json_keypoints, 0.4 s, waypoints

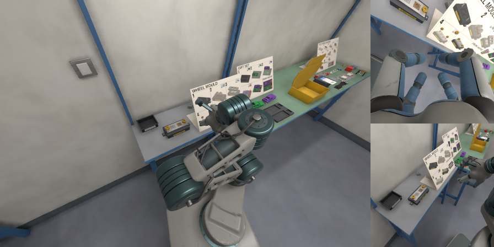R 406 -82 297, 57 -13 -81, -9 -99 10, 43, tips 0 -31 158, 31 0 157, 0 31 157, -31 0 158. Base. Camera 17 145 761, 66 -15 -74, -23 -97 0
{"arm": {"points": [338.2, -67.0, 394.6, 408.7, -51.3, 293.8, 403.4, -113.5, 299.8], "thumb": [0.0, -30.5, 157.6], "index": [31.2, 0.0, 157.5], "middle": [0.0, 31.2, 157.5], "ring": [-31.2, 0.0, 157.5]}, "base": [0.0, 0.0, 0.000]}

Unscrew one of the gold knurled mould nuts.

{"arm": {"points": [359.8, -69.2, 405.3, 435.4, -25.4, 317.2, 431.2, -87.1, 305.4], "thumb": [0.0, -30.9, 157.7], "index": [31.1, 0.0, 157.6], "middle": [0.0, 31.0, 157.6], "ring": [-31.1, 0.0, 157.6]}}
